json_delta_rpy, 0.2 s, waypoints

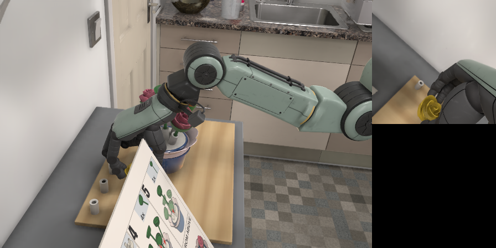R 647 281 105, 1 1 -100, 94 35 1, 43, tips 19 23 149, 31 85 150, 8 86 150, -13 49 73. Camera 359 838 603, 27 -81 -52, -94 -34 5

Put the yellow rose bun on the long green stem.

{"arm": {"position": {"x": 0.1, "y": -6.7, "z": 47.5}, "rotation": {"roll": 0.0, "pitch": 0.5, "yaw": -2.8}, "grip": 0.24, "thumb": {"thumb_x": 0.3, "thumb_y": 4.9, "thumb_z": -0.8}, "index": {"index_x": -0.3, "index_y": -2.8, "index_z": -0.9}, "middle": {"middle_x": -0.1, "middle_y": -1.6, "middle_z": -0.6}, "ring": {"ring_x": 0.0, "ring_y": 1.0, "ring_z": -1.6}}}
